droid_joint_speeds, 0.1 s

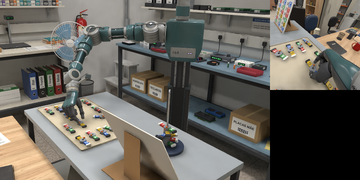R joints 56 85 -90 87 136 -21 -24, 481 -432 885, 4 42 -91, 100 -8 1, 18, tips 16 24 124, 15 70 125, 6 44 74, -10 40 66, -21 39 60. Torso joints 763. Base. Camera 1581 106 1457, -92 -22 -33, -24 97 2

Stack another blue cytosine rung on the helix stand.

[-0.07, -0.05, 0.01, -0.05, 0.13, 0.04, -0.15, 0.80, 0.004, 0.016, 0.004, 0.003, -0.014, 0.004, 0.000, 0.000, 0.000, 0.000, 0.000, 0.000, 0.000, 0.000, 0.000, 0.000, 0.000, 0.000, 0.00]
